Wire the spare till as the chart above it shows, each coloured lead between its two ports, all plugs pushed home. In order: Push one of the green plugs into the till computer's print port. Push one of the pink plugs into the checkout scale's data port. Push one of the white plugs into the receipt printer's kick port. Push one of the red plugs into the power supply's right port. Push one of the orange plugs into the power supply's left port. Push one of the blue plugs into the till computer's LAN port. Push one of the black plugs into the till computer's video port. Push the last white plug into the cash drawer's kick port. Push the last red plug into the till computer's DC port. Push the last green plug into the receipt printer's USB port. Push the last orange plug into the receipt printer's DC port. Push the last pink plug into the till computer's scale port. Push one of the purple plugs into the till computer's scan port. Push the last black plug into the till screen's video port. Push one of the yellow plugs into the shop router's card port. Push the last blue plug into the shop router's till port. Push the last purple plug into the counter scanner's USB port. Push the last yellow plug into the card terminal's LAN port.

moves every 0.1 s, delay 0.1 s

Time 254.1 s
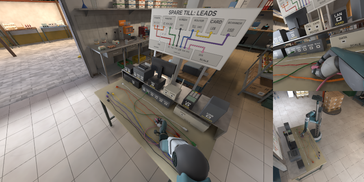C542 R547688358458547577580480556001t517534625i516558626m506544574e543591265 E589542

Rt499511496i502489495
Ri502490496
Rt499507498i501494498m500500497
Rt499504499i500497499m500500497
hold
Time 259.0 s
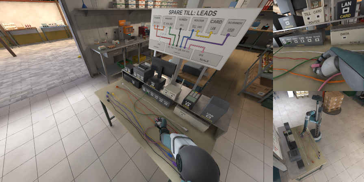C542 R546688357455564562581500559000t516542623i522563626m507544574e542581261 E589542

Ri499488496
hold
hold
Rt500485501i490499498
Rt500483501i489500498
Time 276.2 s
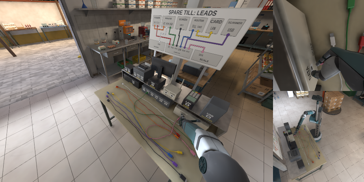C542 R601679362525522594506597476010t516529624i515565626m506543573e559583257 E589542

R490501491t499501500m500500501
R492500493499499501500m500500501
Rm500500501
hold
R500500500
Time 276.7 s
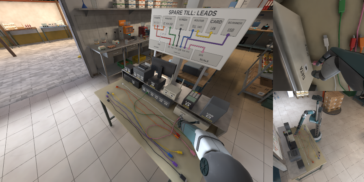C542 R597679358524524594506596474009t515529624i515564626m506543574e557580256 E589542

hold
R499500499500500500500
hold
R500500500
hold
R499499498t500495500i500505500
R491494491500499500500t500494500
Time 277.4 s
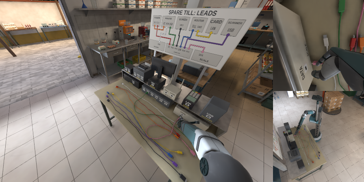C542 R597680358524524594506596474009t515529624i515564626m506543574e557580256 E589542

R482488483500498500500t500495500
R474482474500497500500
R470480468500497500500
R475481461500497499500
R484483455499497497500
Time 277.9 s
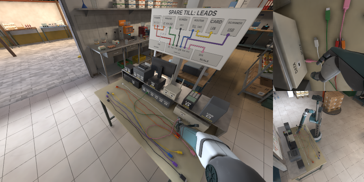C542 R587673348520524595507596475017t515524624i515569626m506544574e552568250 E589542

R499487451499498496500
R512491450499499494500
R521496452499500493500
R527498454499501493500
R531499454498501492500
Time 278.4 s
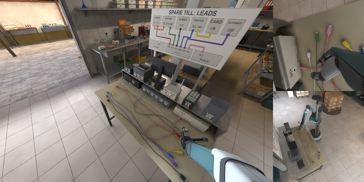C542 R588667323519523595516595474017t515524624i515569626m506544574e551554236 E589542

R532500454498501492500
R532500454498502492500
R532500454497502492500
R532499454496502491500
R532499454496502491500
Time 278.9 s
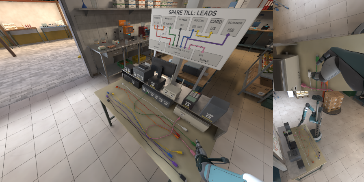C542 R603667299525524594529591469017t515524624i515569626m506544574e558550227 E589542

R532499454495502491500
R532499454494503491500
R532499453494503491500
R532499453494503491500
R532499453493503492500
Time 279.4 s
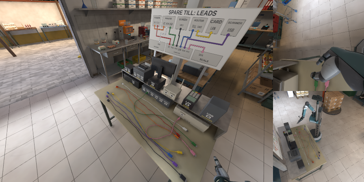C542 R619666275532528591542582460017t515524624i515569626m506544574e564547217 E589542

R532499453492503492500
R532499453492503492500
R533499453492504492500
R533499453491504493500
R532499453491504494500
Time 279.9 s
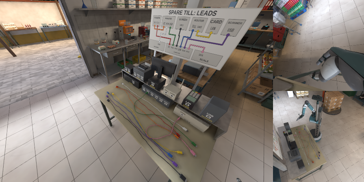C542 R635666251541535584550568447017t515524624i515569626m506544574e570547208 E589542

R532499452490503494500
R532499452490503494500
R532499452490503495500
R532499453490504495500
R531499452491504496500
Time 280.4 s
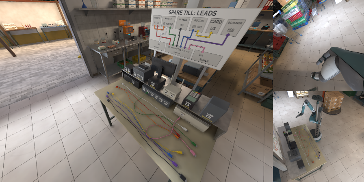C542 R651666227549544575554552434017t515524624i515569626m506544574e576548198 E589542

R531498452491503496500
R531498452490503496500
R531499452490503497500
R531499453491503498500
R531499453491503498500
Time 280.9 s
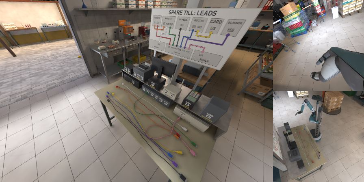C542 R667665203556553564553536424017t515524624i515569626m506544574e582551188 E589542

R530499453491503498500
R530499452491503498500
R530499452492502499500
R530498453492502499500
R529498453492502499500
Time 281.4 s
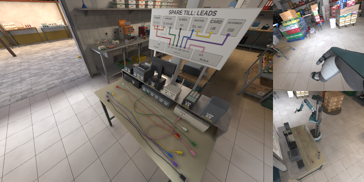C542 R684665178559561553551522417017t515524624i515569626m506544574e587556179 E589542

R529499453493502499500
R530499453493502499500
R530499453493502499500
R529499453493502499500
R529499453493502500500
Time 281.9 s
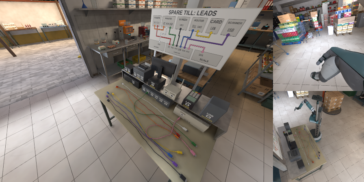C542 R700665154562567542548510413017t515524624i515569626m506544574e594564170 E589542

R529499453493501500500
R529498455494501500500
R526498458495501499500
R523499463495501499500
R520500469496501499500
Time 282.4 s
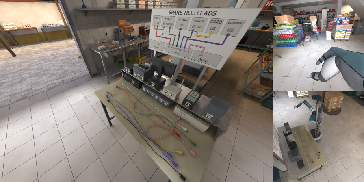C542 R715664131562571533546501411017t515524624i515569626m506544574e600576161 E589542

R516500474497501500500
R509499484
hold
hold
hold
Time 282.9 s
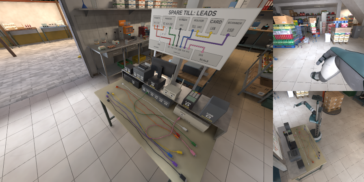C542 R722664120562573529546497411017t515524624i515569626m506544574e603584157 E589542

R499500498 B499500500
B497500497
B493500491
R500500500 B487500484
B481500479
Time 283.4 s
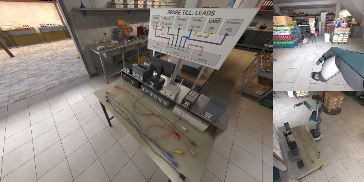C542 R721664119562573529545496411017t515524624i515569626m506544574e603584156 E589542

R499499499 B476500474
B472500469
B467500463
B463501457
R499499499 B458501449
